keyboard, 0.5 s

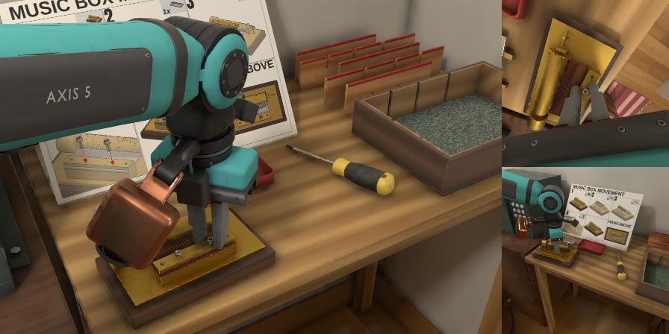R -57 455 523, 0 100 0, 95 0 -32, 15. Camera 524, -1 56 83, 100 2 0

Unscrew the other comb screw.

> q29 x12
